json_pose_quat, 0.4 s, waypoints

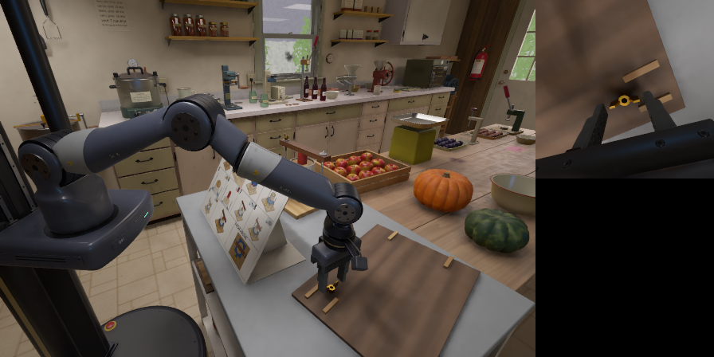R 709 -51 43, 0 0 -100, -81 -59 0, 53. Base. Camera 596 -513 541, -8 90 -43, 100 9 -1
{"arm": {"position": [0.709, -0.051, 0.043], "rotation": [0.001, -0.891, 0.454, 0.002], "gripper": 0.053}, "base": [0.000, 0.000, 0.000]}

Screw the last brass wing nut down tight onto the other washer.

{"arm": {"position": [0.709, -0.051, 0.032], "rotation": [0.001, -0.891, 0.453, 0.001]}}
